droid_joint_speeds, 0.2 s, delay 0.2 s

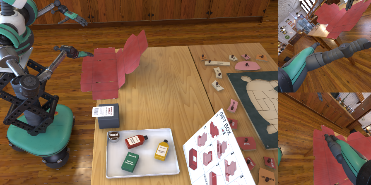R joints 57 49 -66 123 62 -56 4, 407 -21 875, 3 6 -100, 44 89 7, 30, tips 55 104 74, 27 144 97, 4 153 102, -18 145 97, -40 123 85. L joints -30 32 57 116 88 -77 -49, 313 476 887, 18 -9 -98, -88 43 -20, 96, tips 122 -1 31, 27 -143 97, 4 -153 102, -18 -145 97, -39 -124 84. Torso joints 246. Base. Camera 715 -1466 1892, 4 75 -66, 100 -6 -1

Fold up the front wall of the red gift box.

[0.00, 0.01, 0.00, 0.02, -0.01, 0.00, 0.01, 0.69, 0.000, 0.000, 0.000, 0.000, 0.000, 0.000, 0.000, 0.000, 0.000, 0.000, 0.000, 0.000, 0.000, 0.000, 0.000, -0.01, -0.01, 0.01, 0.01, 0.01, -0.01, -0.01, 0.24, -0.098, -0.300, 0.135, 0.000, 0.000, 0.000, 0.000, 0.000, 0.000, 0.000, 0.000, 0.000, 0.000, 0.000, 0.000, 0.000, 0.000, 0.000, 0.00]
